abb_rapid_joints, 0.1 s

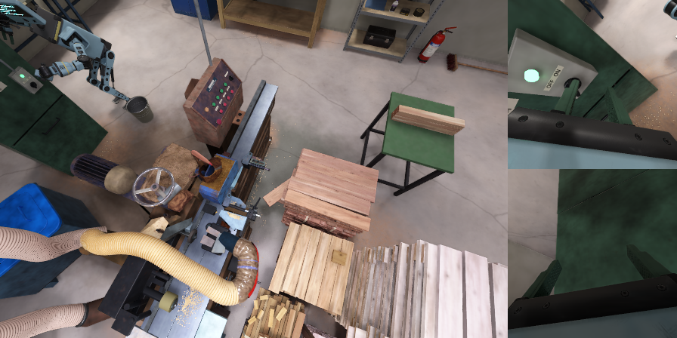R joints 150 50 -69 133 94 -105 82, 420 -200 349, 61 -1 -79, 0 100 -1, 110. L joints 112 72 -61 85 -45 82 -128, 535 365 265, 19 -81 -56, -50 41 -76, 45. Torso joints 319. Base. Camera 774 2802 1614, -33 -24 -91, -54 84 -2
T_ROB_R: MoveAbsJ [150.0,49.8,-68.9,132.8,93.6,-104.7,81.9], vmax, fine, tool0;
T_ROB_R: g_MoveTo 110.0;
T_ROB_L: MoveAbsJ [112.4,72.4,-60.7,85.5,-45.1,81.7,-127.5], vmax, fine, tool0;
T_ROB_L: g_MoveTo 44.7;
Set_torso [319.1];
Set_base [0.0,0.0,0.0];

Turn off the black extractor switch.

T_ROB_L: MoveAbsJ [109.1,70.6,-60.4,79.9,-39.1,81.4,-127.6], vmax, fine, tool0;
